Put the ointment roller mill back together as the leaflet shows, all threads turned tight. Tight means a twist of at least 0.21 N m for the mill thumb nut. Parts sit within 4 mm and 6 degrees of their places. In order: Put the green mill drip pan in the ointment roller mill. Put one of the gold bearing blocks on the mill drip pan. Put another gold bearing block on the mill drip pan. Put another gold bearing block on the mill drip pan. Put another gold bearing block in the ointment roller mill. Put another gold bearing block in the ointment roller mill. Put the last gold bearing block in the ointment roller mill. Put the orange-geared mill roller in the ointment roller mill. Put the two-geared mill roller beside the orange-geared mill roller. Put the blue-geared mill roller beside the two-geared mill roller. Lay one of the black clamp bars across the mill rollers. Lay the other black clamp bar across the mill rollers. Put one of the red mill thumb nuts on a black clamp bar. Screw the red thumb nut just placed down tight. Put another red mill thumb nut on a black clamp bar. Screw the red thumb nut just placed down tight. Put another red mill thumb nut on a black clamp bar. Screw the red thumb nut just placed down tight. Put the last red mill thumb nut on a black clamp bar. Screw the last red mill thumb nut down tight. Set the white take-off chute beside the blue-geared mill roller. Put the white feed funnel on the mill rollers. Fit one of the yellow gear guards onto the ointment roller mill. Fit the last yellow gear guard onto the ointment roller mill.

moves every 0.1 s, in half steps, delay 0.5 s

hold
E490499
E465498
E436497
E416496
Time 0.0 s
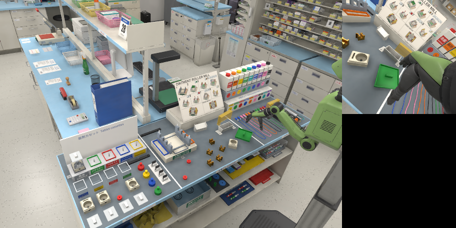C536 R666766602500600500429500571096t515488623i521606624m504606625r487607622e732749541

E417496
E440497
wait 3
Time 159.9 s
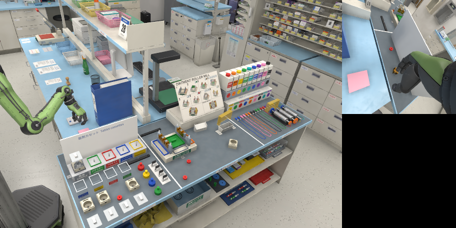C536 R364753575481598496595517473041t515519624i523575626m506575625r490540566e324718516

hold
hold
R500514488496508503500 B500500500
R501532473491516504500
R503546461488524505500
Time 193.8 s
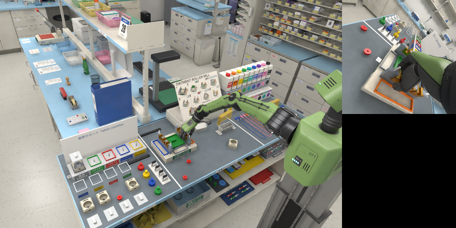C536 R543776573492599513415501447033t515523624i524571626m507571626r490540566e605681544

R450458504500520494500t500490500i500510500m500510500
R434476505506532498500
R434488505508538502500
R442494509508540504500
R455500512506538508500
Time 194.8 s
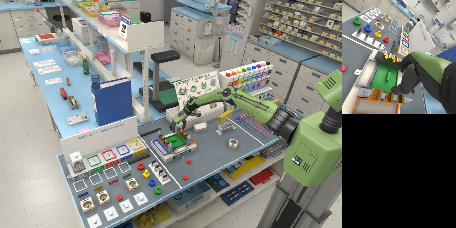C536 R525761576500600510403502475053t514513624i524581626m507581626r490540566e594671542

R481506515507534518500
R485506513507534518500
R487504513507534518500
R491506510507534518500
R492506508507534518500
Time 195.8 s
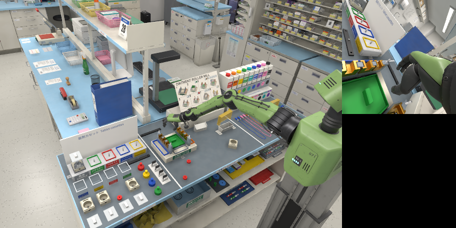C536 R513764583483595527409474533053t514513624i524581626m507581626r490540566e596677542

R503502480504538510500
R503500474502538508500
R502496468502538506500
R502492462500538504500
R502488458498538504500
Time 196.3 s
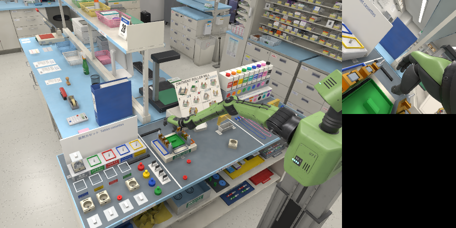C536 R513765582482590539432460561053t514513624i524581626m507581626r490540566e598688539

R502480456498538504500
R502472456496538504500
R502470462496534504500
R502470468498530504500
R503478480498520502500
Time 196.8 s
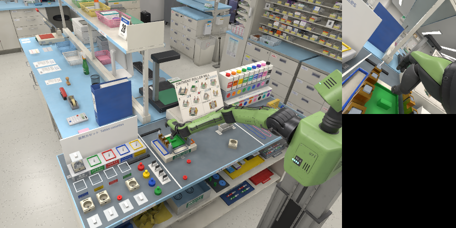C536 R514764575491589544456457579053t514513624i524581626m507581626r490540566e596696534

hold
R502498500
hold
hold
hold
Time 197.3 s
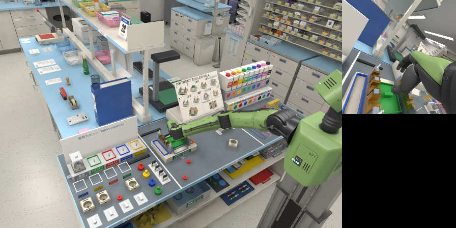C536 R514757564501590543484458589053t514513624i524581626m507581626r490540566e590701527

B499500500
B494500500
B484500500
B473500500
B463500500
B454500500
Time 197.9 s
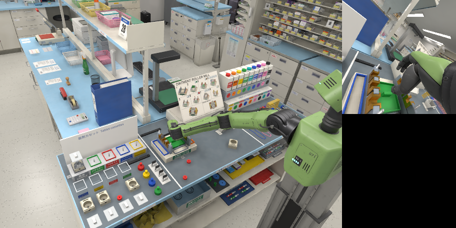C536 R515757564501590543485458589053t514513624i524581626m507581626r490540566e589701526

B446500501
R502500500 B439500501
B435500501
B432500501
B431500501
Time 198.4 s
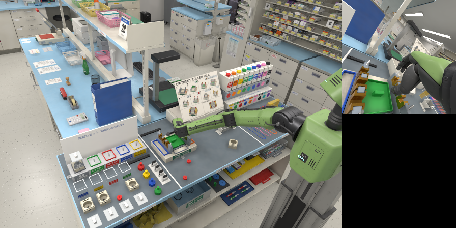C536 R528757572502590543485458589053t514513624i524581626m507581626r490540566e602701534

B431500501
B434500501
B439500501
B444500500
B451500500
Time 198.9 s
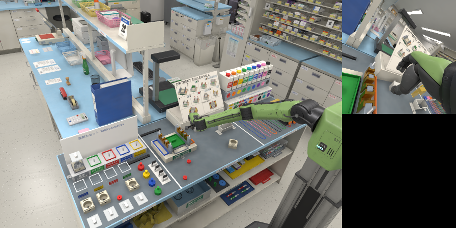C536 R554757588501590543485458589053t514513624i524581626m507581626r490540566e625701548

B460500500
B469500501
B480500500
B491500500
B498500496
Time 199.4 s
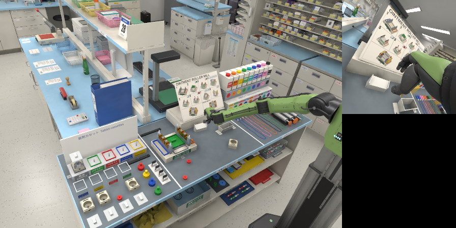C536 R584757606501590543485458589053t514513624i524581626m507581626r490540566e658701568

B500500489
B501500479
R504498504 B500500469
B500500460
B500500452
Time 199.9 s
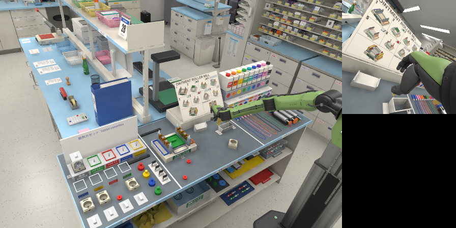C536 R592757611501590543485458589053t514513624i524581626m507581626r490540566e666701573

B500500445
R500500500 B500500438
R502500502500500500500 B500500432
B500500426
B500500423
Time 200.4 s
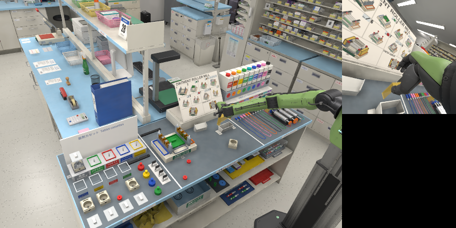C536 R608757629506590543496458590053t514513624i524581626m507581626r490540566e677701582

R502500499 B500500420
B500500417
B500500416
B500500416
B500500418
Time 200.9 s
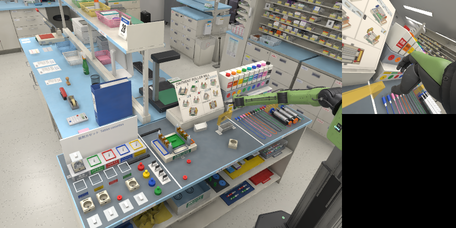C536 R649757660517590540519458589053t514513624i524581626m507581626r490540566e704701596

B500500421
B500500425
B500500429
B500500434
B500500440
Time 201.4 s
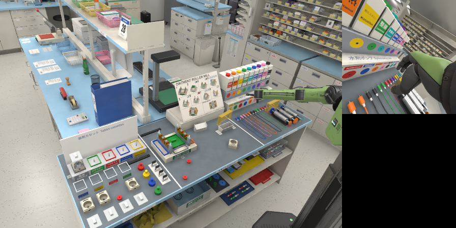C536 R700757680527590533543458580053t514513624i524581626m507581626r490540566e732701603

R498498499 B500500448
B500500457
B500500466
B500500474
R498498499 B500500483
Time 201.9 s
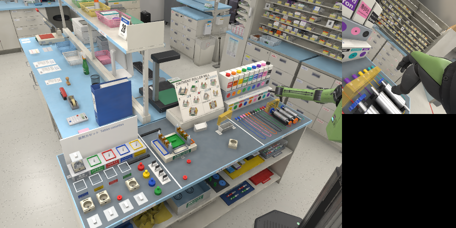C536 R756757685536590524563458565053t514513624i524581626m507581626r490540566e769701602

R496498500
hold
hold
hold
hold
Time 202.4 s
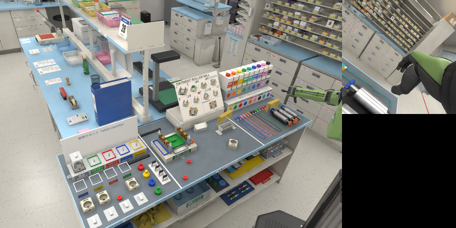C536 R778757682538590520570458557053t514513624i524581626m507581626r490540566e781701599

hold
R487514494497504505500
R473528487496508512500
R456542480494512517500
R447550476493514519500
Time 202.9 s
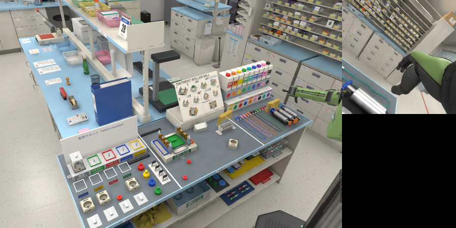C536 R779757682538590520571458557053t514513624i524581626m507581626r490540566e782701599

R445548475491514518500
R451540478492514516500
R460530482494510513500
R470520488496508509500
R485508495
